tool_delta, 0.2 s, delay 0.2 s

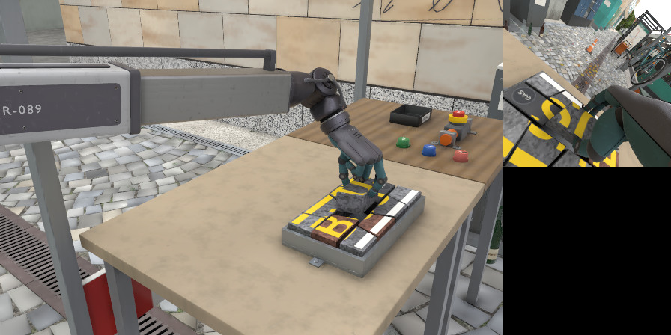R 224 428 850, 0 100 0, 79 0 -62, 46, tips 14 16 122, 24 76 123, 6 77 123, -8 28 64, -17 31 56. Base. Camera 533, -1 41 91, 100 2 0

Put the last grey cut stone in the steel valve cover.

R500498509500500499485t502533489i498483497m499481494r500500499l500500501 B500500500
